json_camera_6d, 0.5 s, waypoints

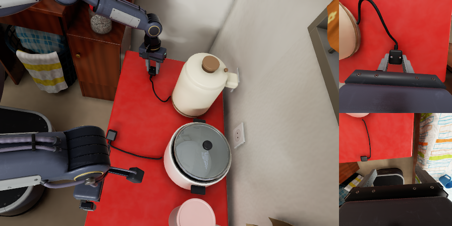R -177 165 541, -20 46 87, -8 87 -48, 110. L -76 -202 1026, -4 60 80, -93 -31 18, 35. Camera 850, 20 -46 -87
{"right": {"position": [-0.177, 0.165, 0.541], "rotation": [0.977, 0.166, 0.138, -0.080, 0.873, -0.482], "gripper": 0.110}, "left": {"position": [-0.076, -0.202, 1.026], "rotation": [-0.356, 0.736, -0.576, -0.934, -0.308, 0.182], "gripper": 0.035}}

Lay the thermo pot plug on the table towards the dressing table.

{"right": {"position": [-0.177, 0.165, 0.541], "rotation": [0.977, 0.165, 0.137, -0.080, 0.873, -0.481], "gripper": 0.110}, "left": {"position": [-0.117, -0.150, 0.996], "rotation": [-0.172, 0.654, -0.736, -0.958, -0.285, -0.030], "gripper": 0.025}}
